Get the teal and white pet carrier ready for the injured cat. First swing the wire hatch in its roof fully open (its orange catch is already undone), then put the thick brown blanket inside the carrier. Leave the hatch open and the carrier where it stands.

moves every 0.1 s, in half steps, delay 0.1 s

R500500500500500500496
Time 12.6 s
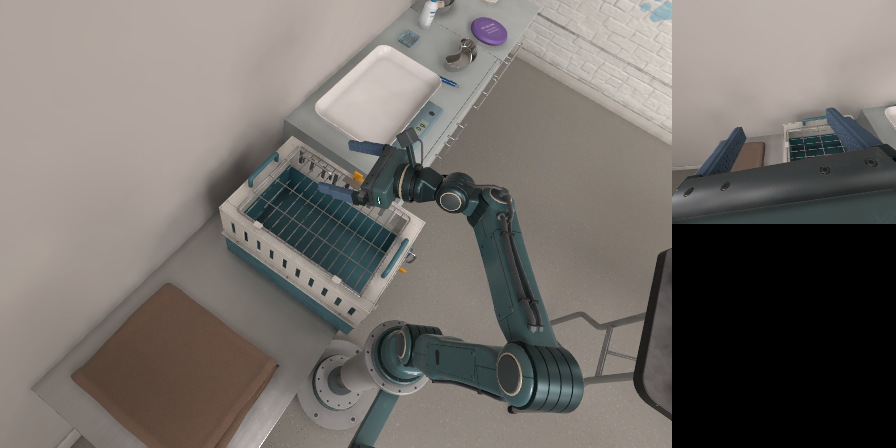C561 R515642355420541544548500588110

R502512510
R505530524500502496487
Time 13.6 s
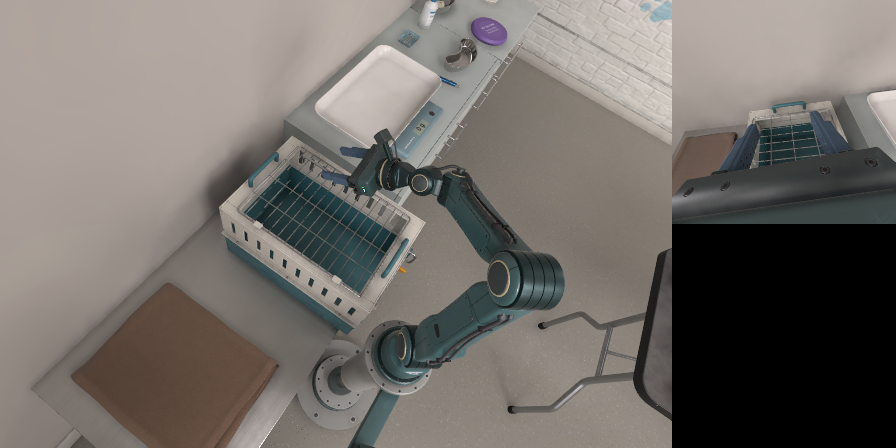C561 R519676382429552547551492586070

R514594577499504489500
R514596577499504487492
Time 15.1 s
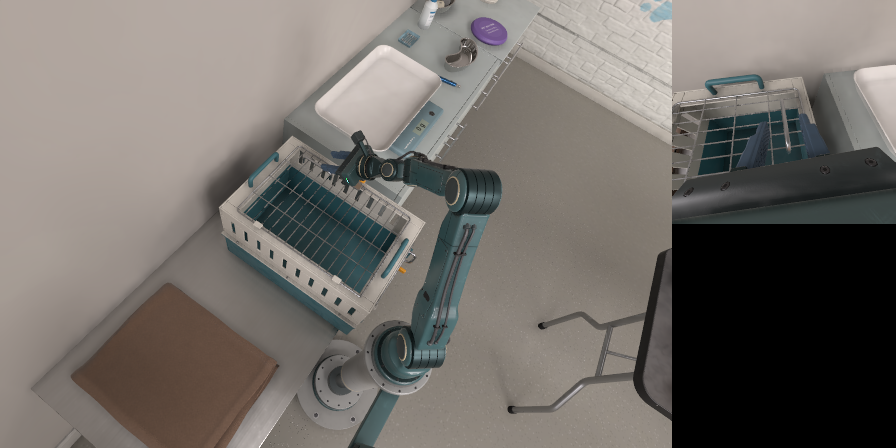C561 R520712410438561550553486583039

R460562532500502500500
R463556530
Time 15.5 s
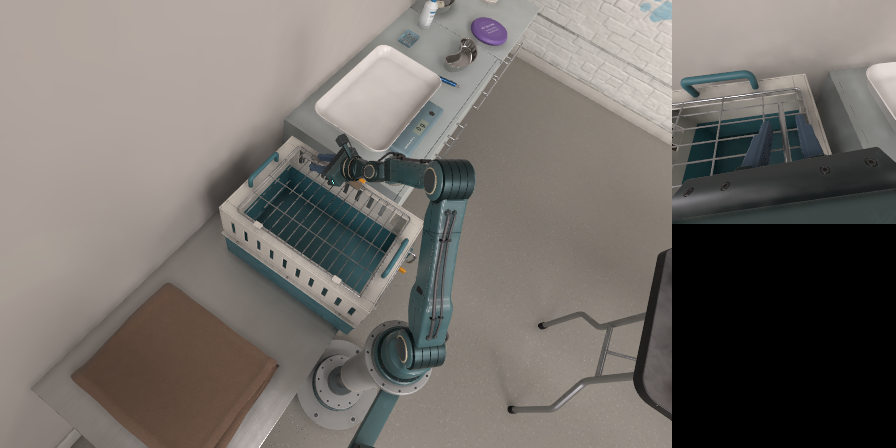C561 R513723416439561550554486583033

R489516509
R495506504500500500497
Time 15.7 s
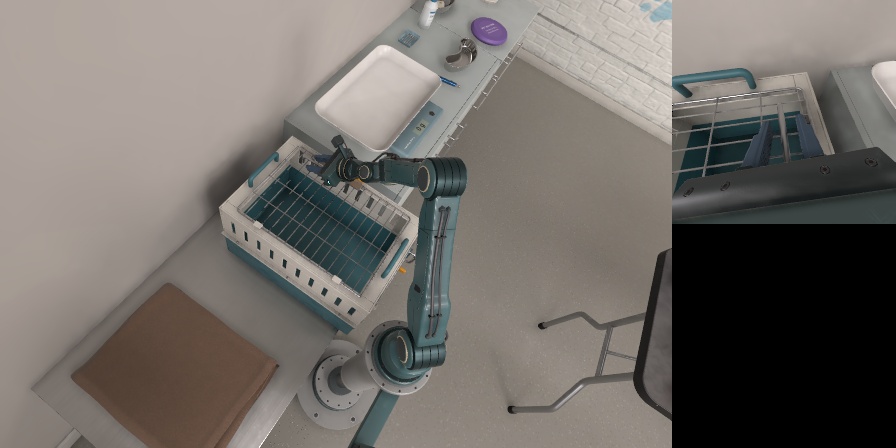C561 R511725417439561550554486583033

hold
R500500500500500500468
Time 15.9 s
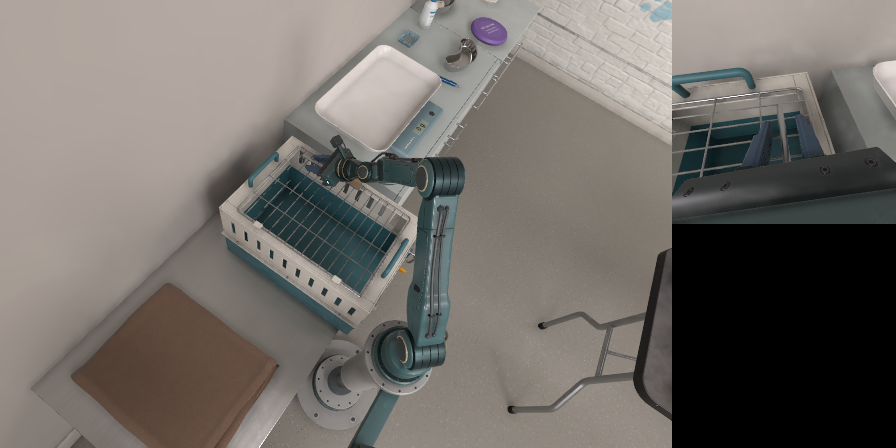C561 R511725417439561550554486583033

hold
hold
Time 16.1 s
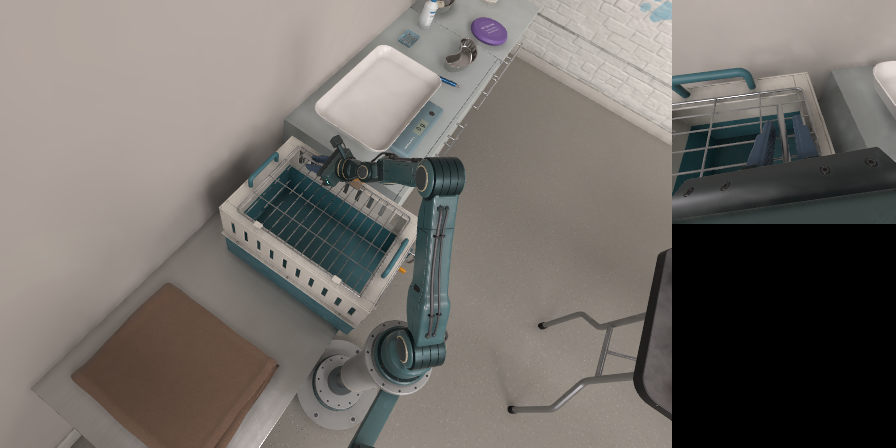C561 R511725417438561550554486583008

hold
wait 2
R501480497505500496500
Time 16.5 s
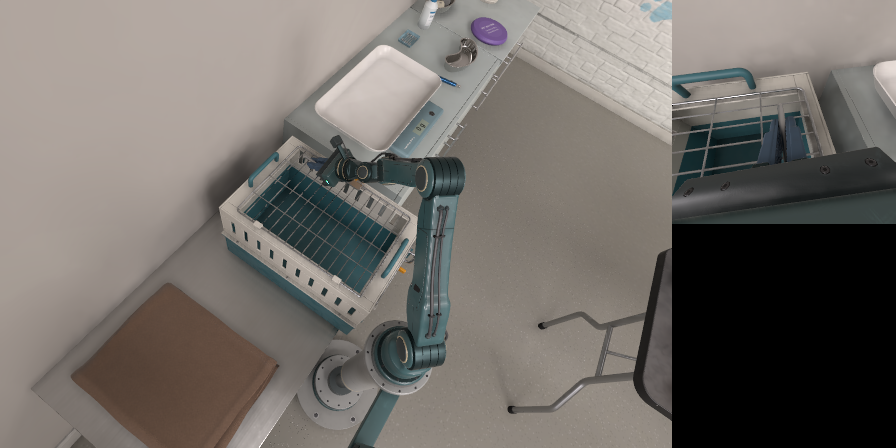C561 R511725417439561550554486583008

R500458496512500492500
R495426489520500486500
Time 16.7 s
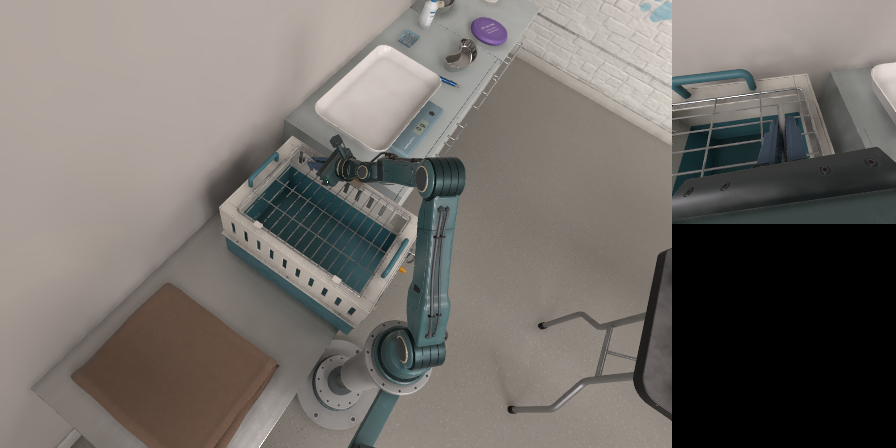C561 R511722417440561552554482582008

R490406483526500484500
R483394473529500482500
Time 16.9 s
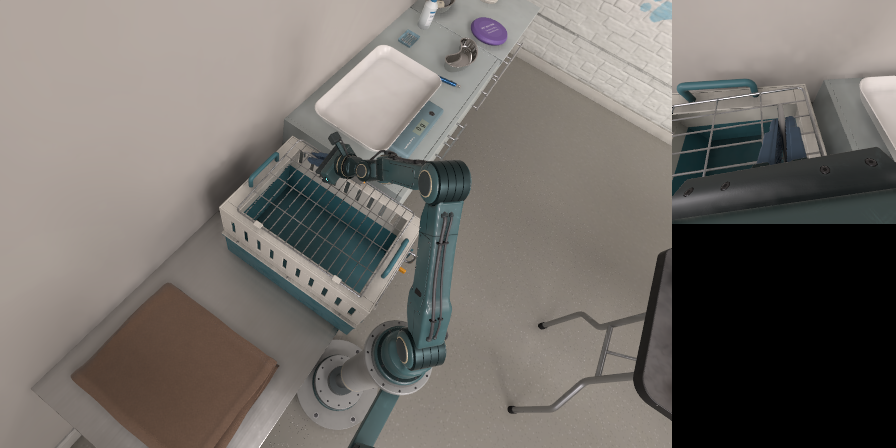C561 R510713416444559558553472580008

R477396464531498481500
R471400456530498480500
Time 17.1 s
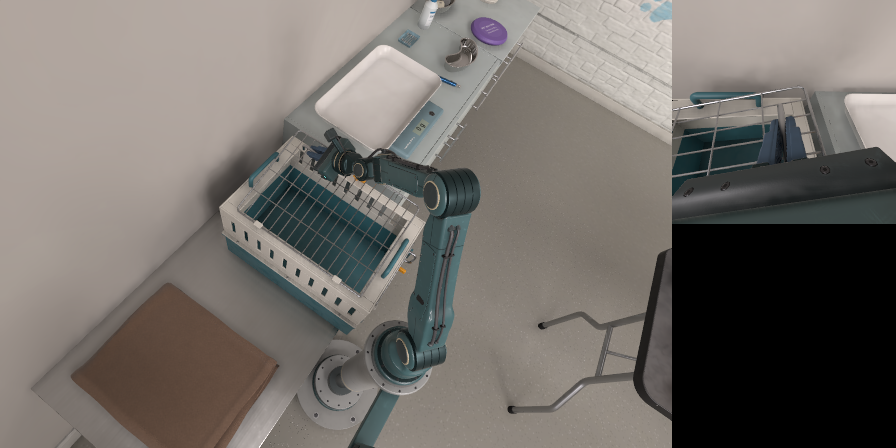C561 R508703412448556564550460577008

R467402447530498480500
R462412441528498480500
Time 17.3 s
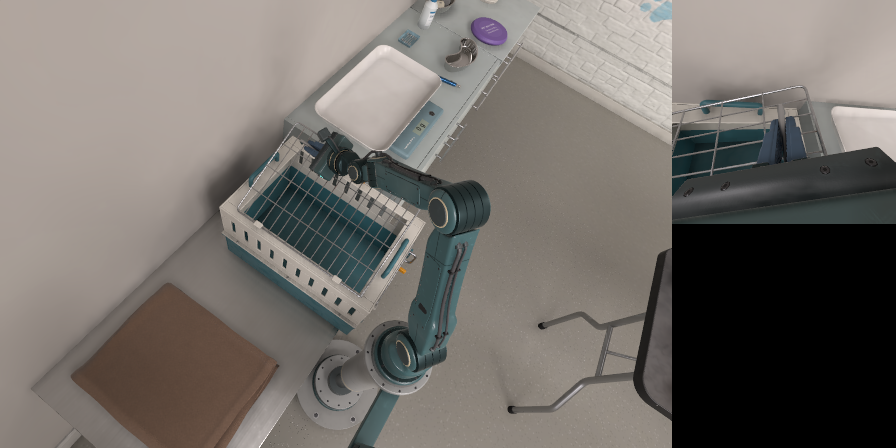C561 R505693407452553570547448571008

R459418435530498480500
R454426429530498480500
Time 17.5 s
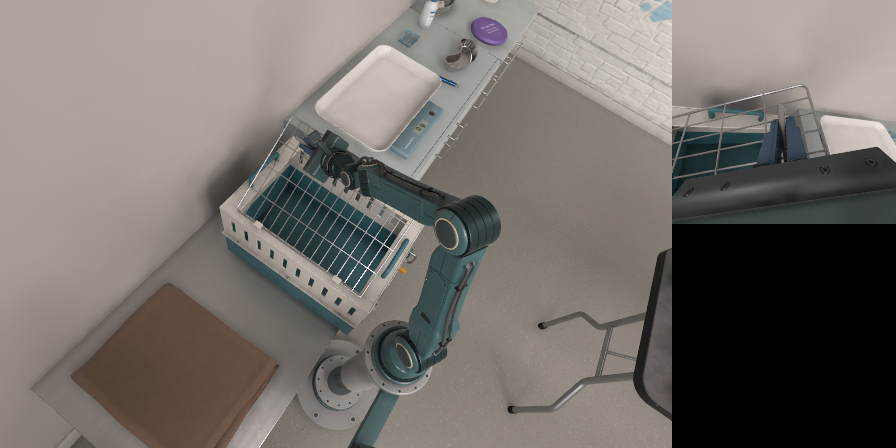C561 R501684401455548575543438565008

R451434426530498480500
R448442420528498480500
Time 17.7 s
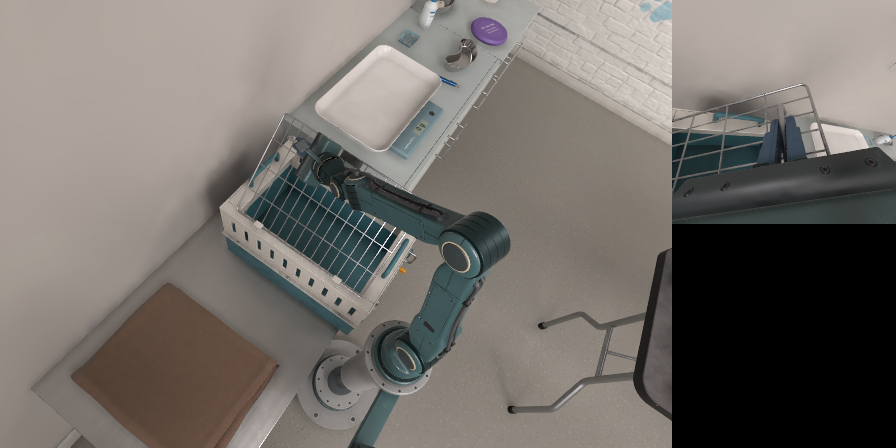C561 R496677394458543580538428558008

R446452415528498480500
R443460414528500480500
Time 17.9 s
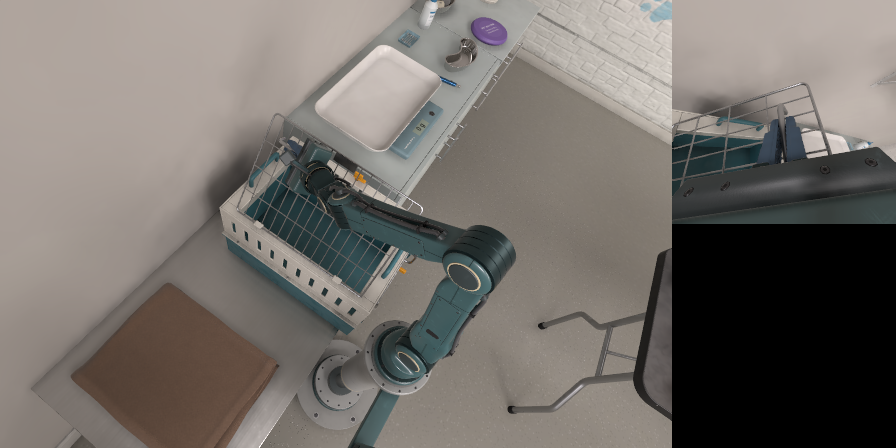C561 R491672386461537584533420550008

R442470412530500480500
R439480411530498480500
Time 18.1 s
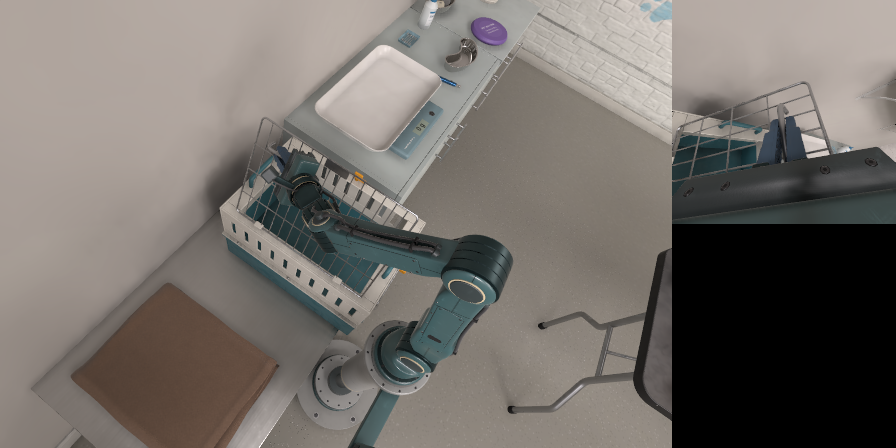C561 R485668377464530588527413541008

R439488409530498480500
R437500410528498480500
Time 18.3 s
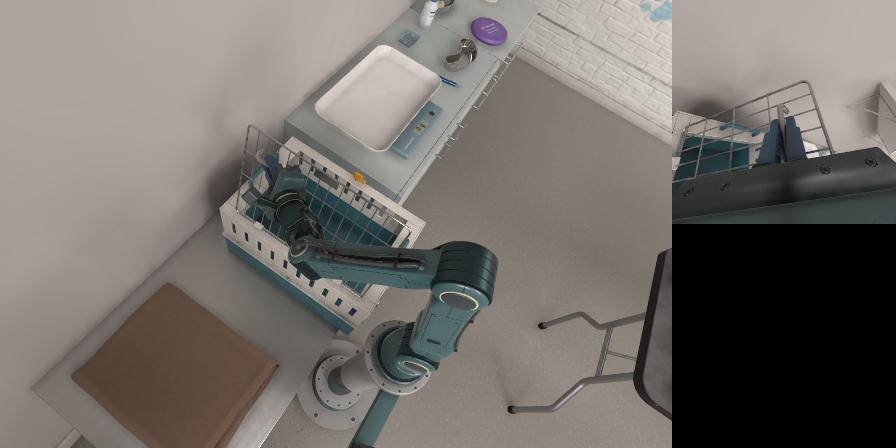C561 R479667367465523591521407531008

R438508412528500480500
R444516420527500481500
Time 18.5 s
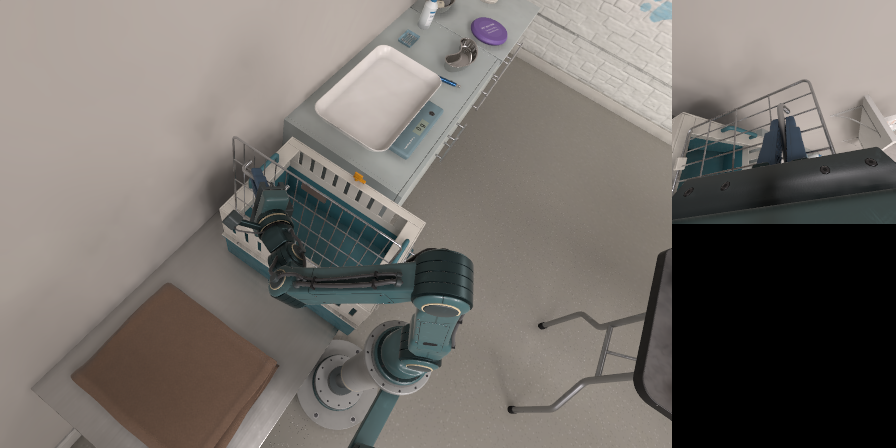C561 R473667358467516593514403522008

R451522432524500485500
R462522451517498488500
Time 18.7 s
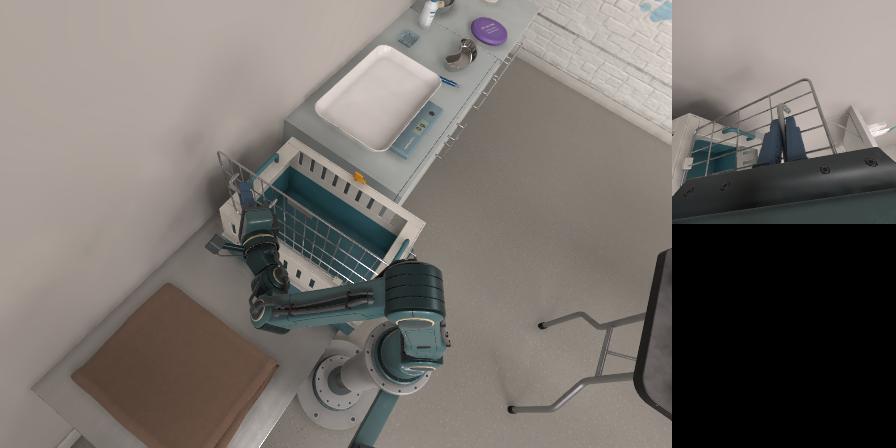C561 R469668351468509594509401513008

R472520469510498493500
R485514487505500496500
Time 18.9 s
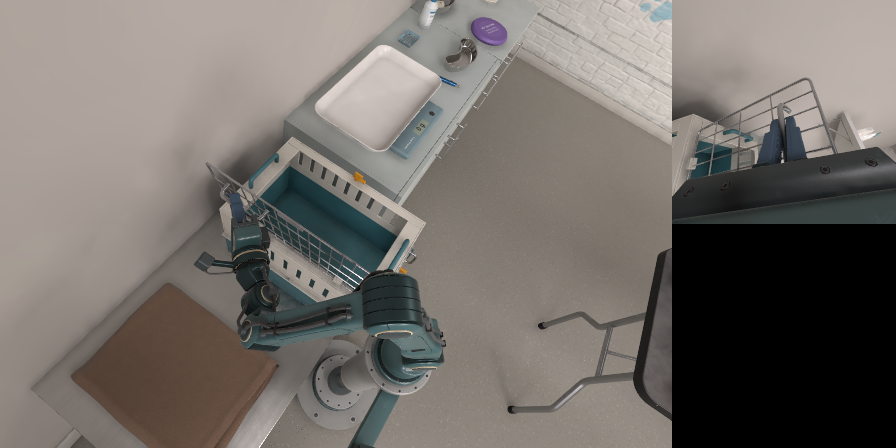C561 R466670347467506594506401509008

hold
hold
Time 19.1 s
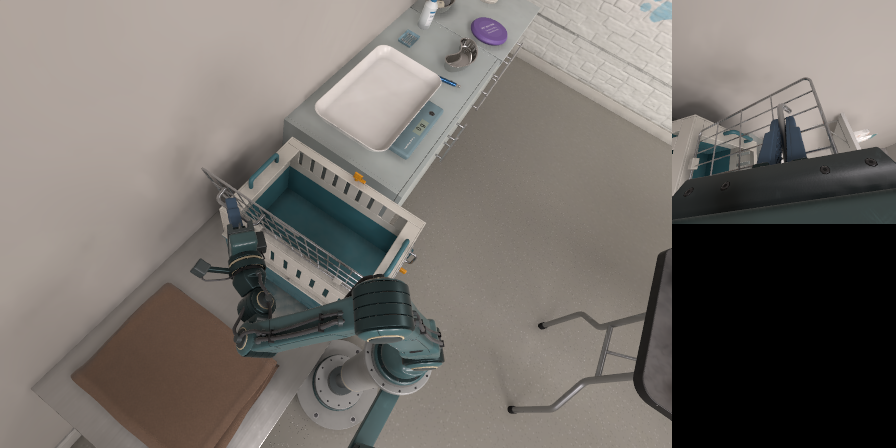C561 R465670346467505594505400507008

hold
R498506505498500501532
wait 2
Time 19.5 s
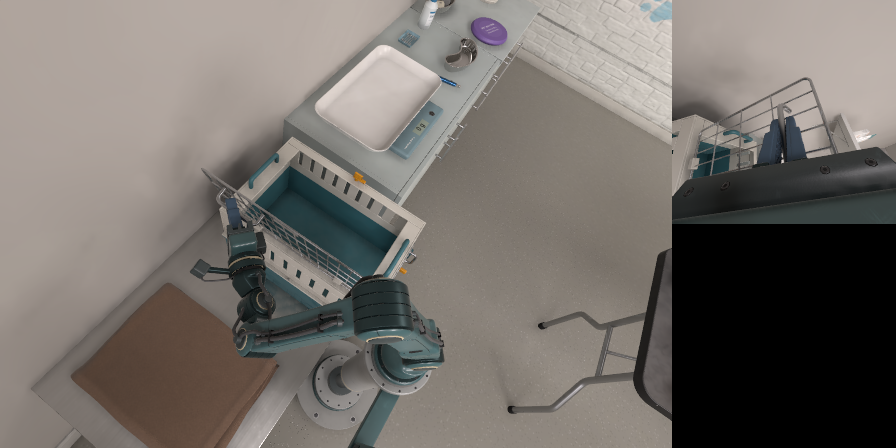C561 R465670346467505594505400507008

hold
hold
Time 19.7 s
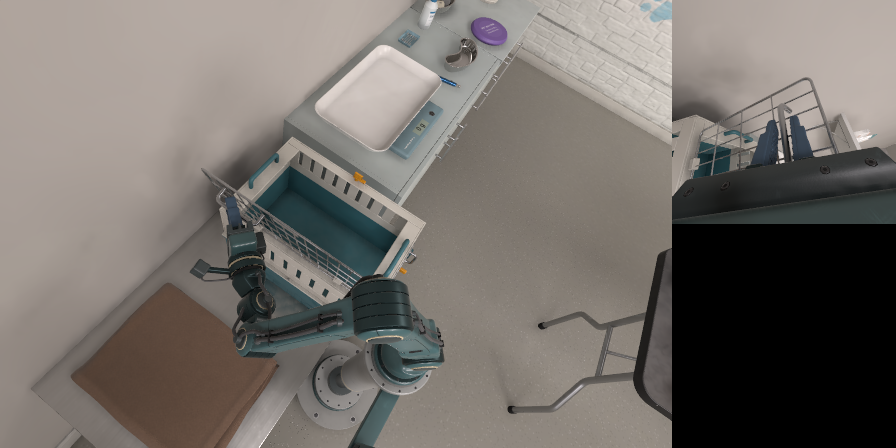C561 R465671346467505594505400508038

R499502503
hold
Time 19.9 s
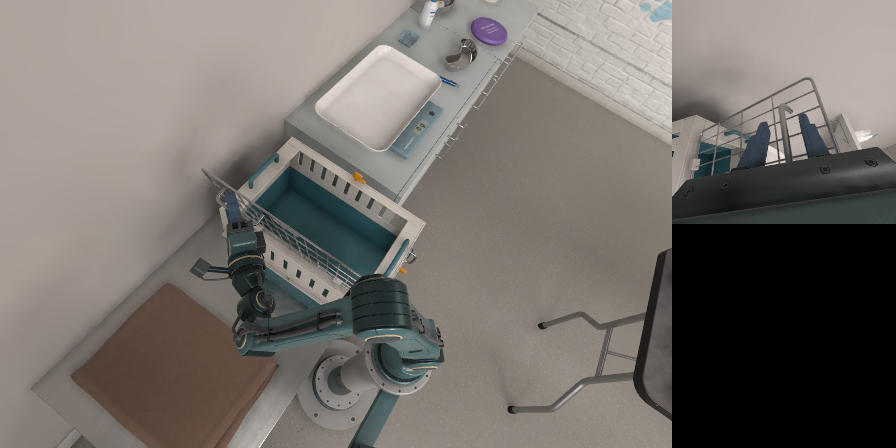C561 R465671346467506594506400508040

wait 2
R492508482496498502505
R482514460494496505514
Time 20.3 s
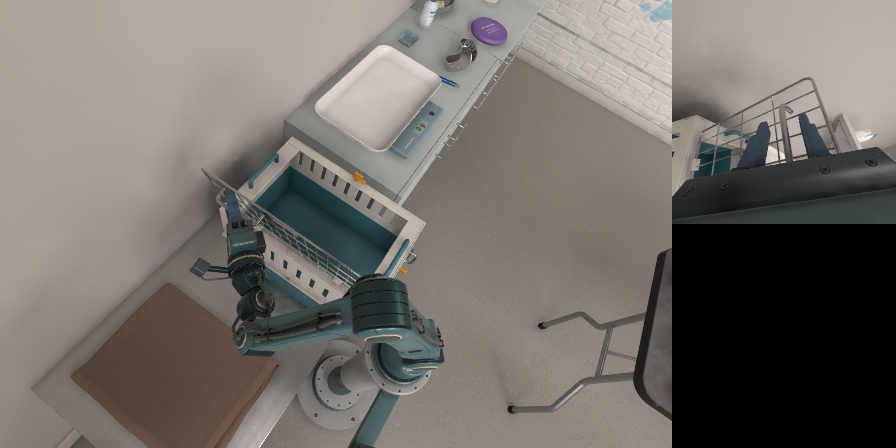C561 R465671346467506594506400508040

R469528433488492512500
R463542420482490519521
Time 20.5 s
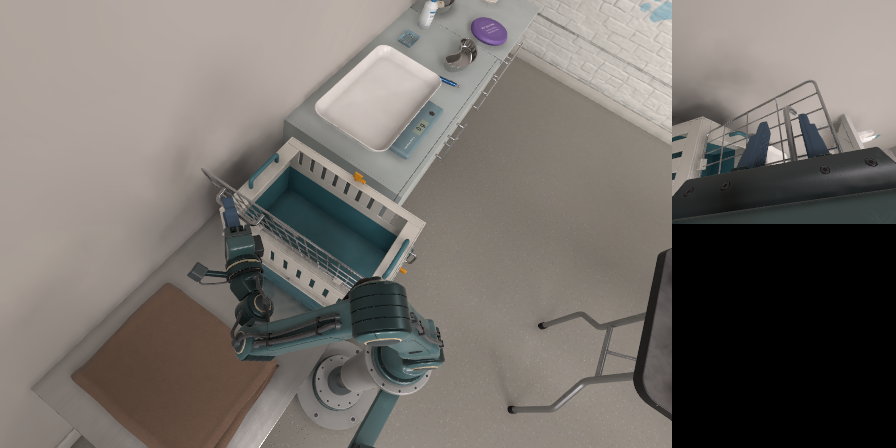C561 R463673341466508594508401511040

R462564418475488522500
R463580424472486526506
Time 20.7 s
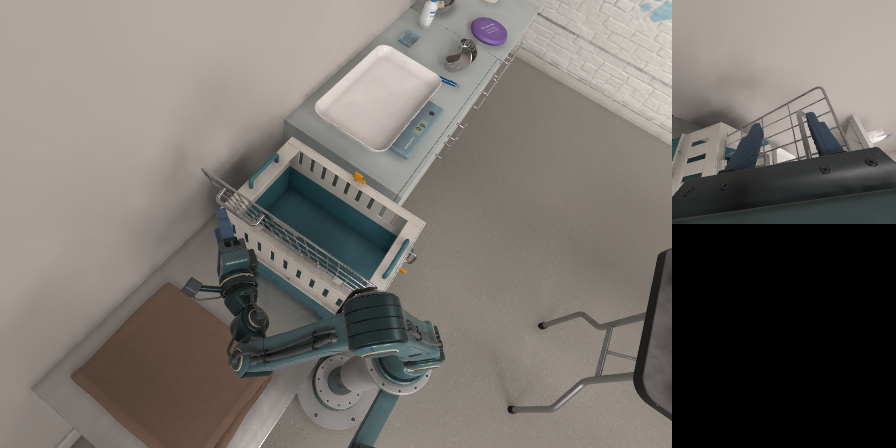C561 R459677333461511592514403518061

R465596433468486526500
R467604438464486527506
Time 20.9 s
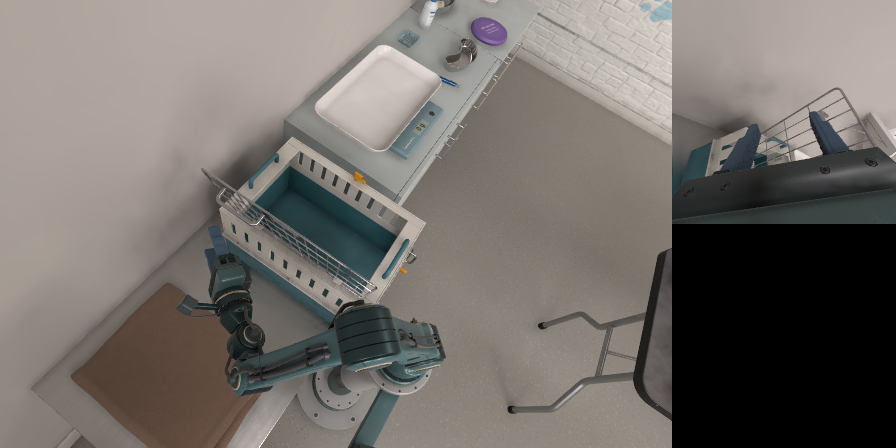C561 R455686326456516588522407528067

R471610441462486526500
R471610441461488525506
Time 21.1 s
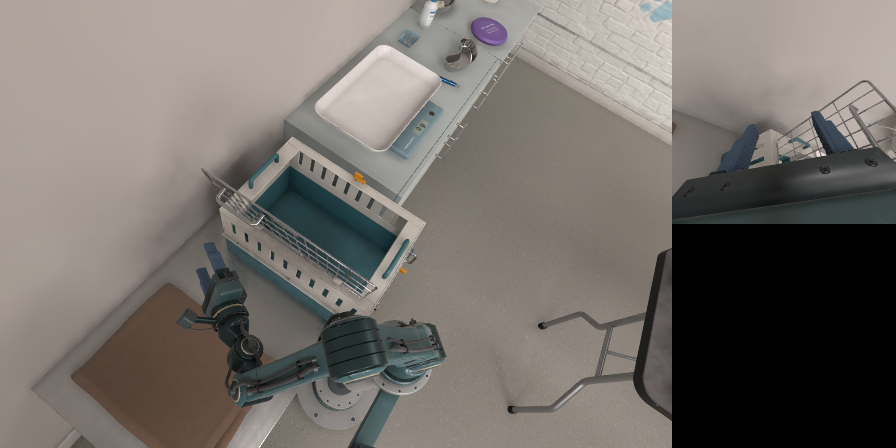C561 R452697320450523584529413541073

R471608443460490523500
R471608441459490521506
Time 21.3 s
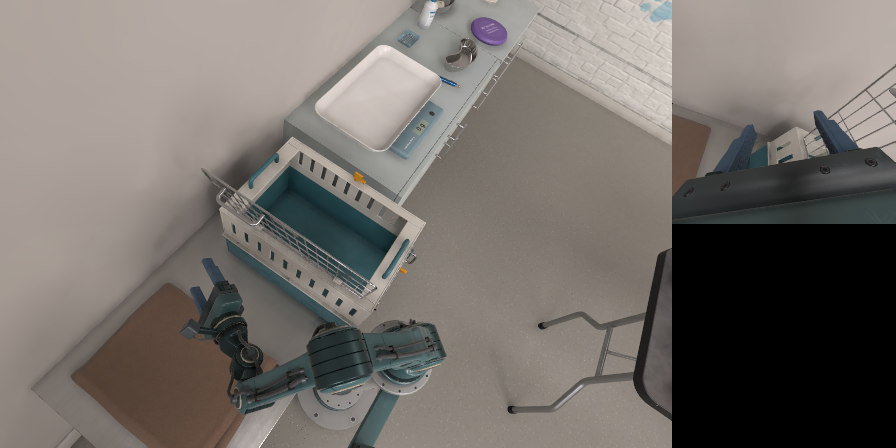C561 R449707314445529578534422553079

R471610441458492519500
R471608441460494518506
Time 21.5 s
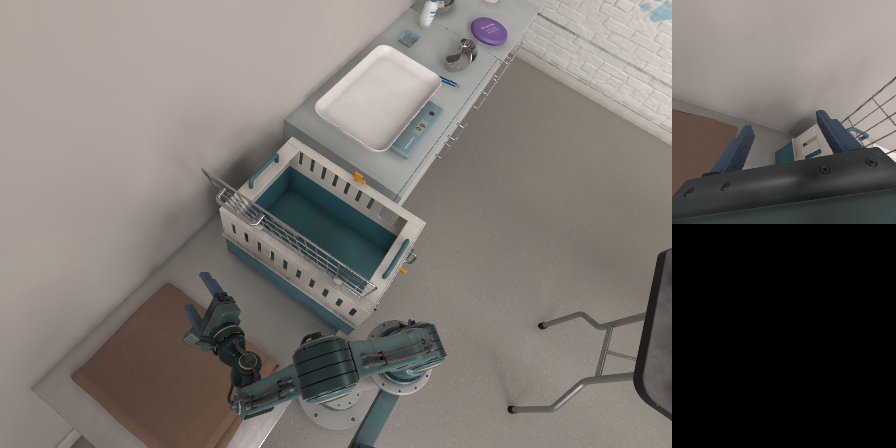C561 R446718308440535572537433564085

R472610440459494517500
R473608442459496512506
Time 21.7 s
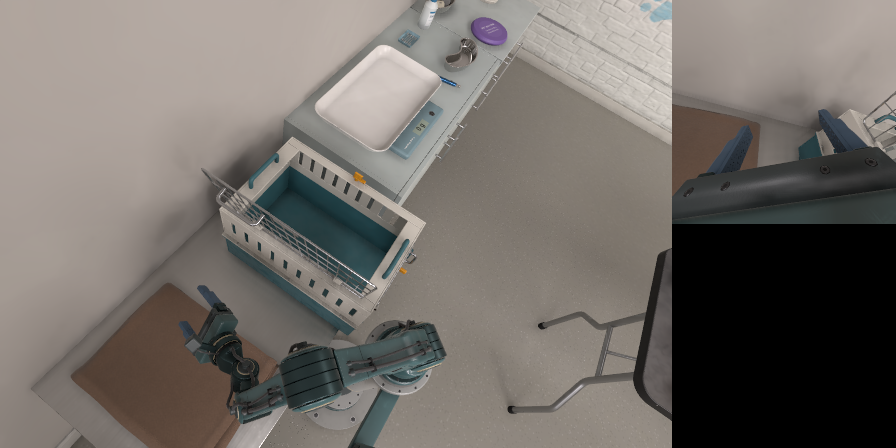C561 R443729302436541566540445573091

R473608442458496510500
R472606440458498510505
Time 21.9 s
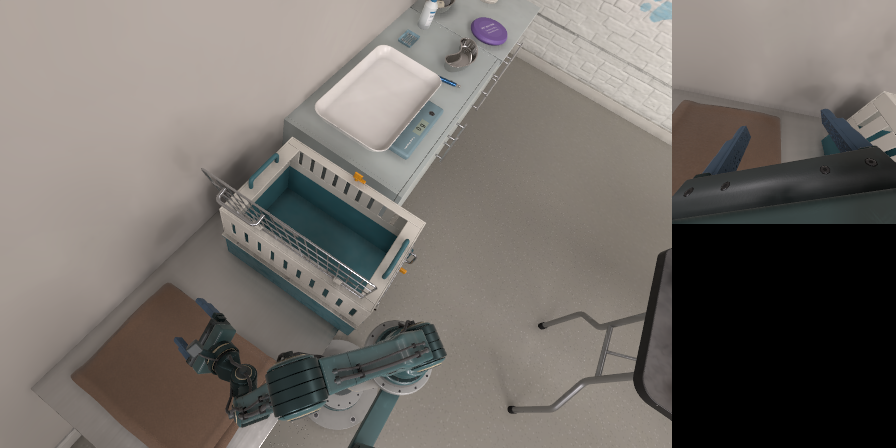C561 R441740296434547559541458581097

R474608439458500508500
R475606441460500505506
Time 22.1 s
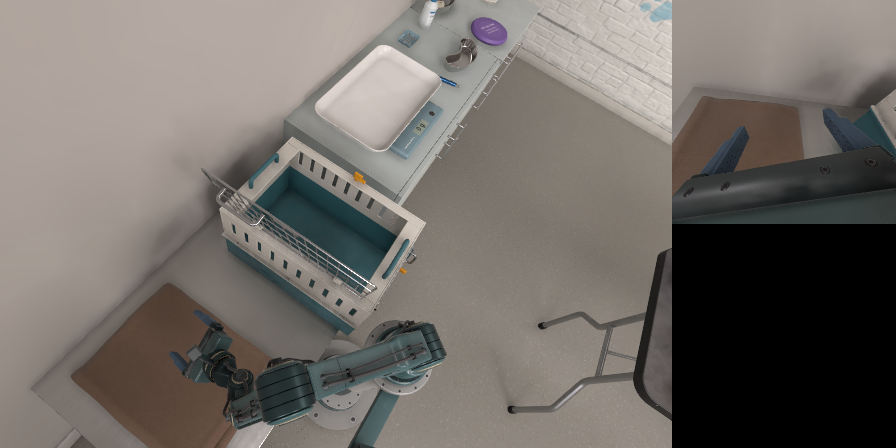C561 R438751290432552551542471586102

R476604443461500502500
R478596448465502501500
